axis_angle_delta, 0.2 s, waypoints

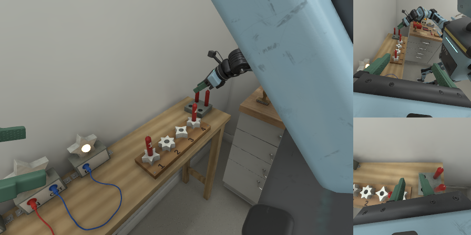R 560 -373 171, 71 11 -69, 16 -99 1, 38. L 494 250 370, -16 -90 -40, -99 17 1, 110. Base. Camera 218 255 566, 47 -63 -62, -81 -59 -1

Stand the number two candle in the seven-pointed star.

right position: 1.0 -1.4 0.1; rotation: 0.00 0.00 -1.00 17.1
left position: 0.0 0.0 0.0; rotation: -0.15 -0.99 0.00 0.8
base: 0.0 0.0 0.0
